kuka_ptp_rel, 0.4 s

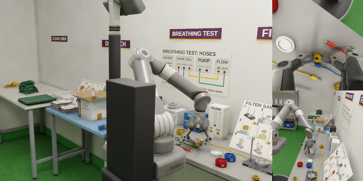R joints -76 45 -79 131 -100 -66 34, 456 88 35, 4 6 -100, -52 85 3, 22, tips 0 -24 158, 30 102 174, 0 21 160, -30 103 173. Torso joints 713. Base. Camera -683 -779 616, 61 77 -19, 78 -62 1

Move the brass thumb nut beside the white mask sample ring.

PTP_REL {A1 1.81, A2 -1.97, A3 -5.05, A4 9.39, A5 0.46, A6 2.67, A7 -13.68}
GRIP(7.1)
